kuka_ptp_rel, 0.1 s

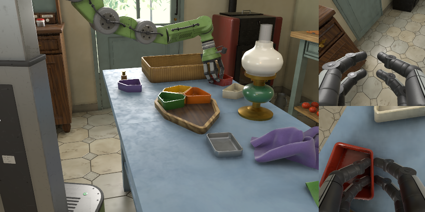R joints 56 41 19 37 126 109 -56, 352 -751 27, -20 -28 -94, -80 60 0, 1, tips 18 -8 147, 18 10 146, -18 9 147, -18 -9 147. L joints 28 19 40 62 67 -99 61, 708 362 201, 74 -27 -62, -51 -82 -25, 17, tips 18 16 147, 18 -17 147, -18 -17 147, -18 16 147. Torso joints 639. Base. Camera -1014 -644 444, 92 11 -38, 12 -99 -1

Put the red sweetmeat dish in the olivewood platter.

R: PTP_REL {A1 0.03, A2 -0.41, A3 1.61, A4 0.31, A5 -1.04, A6 2.02, A7 -1.54}
R: GRIP(0.0)
R: SET_thumb({thumb_x 0.0, thumb_y 10.1, thumb_z -7.2})
R: SET_index({index_x 0.0, index_y -12.4, index_z -11.3})
R: SET_middle({middle_x 0.0, middle_y -13.0, middle_z -12.1})
R: SET_ring({ring_x 0.0, ring_y 13.5, ring_z -10.9})
L: GRIP(16.8)
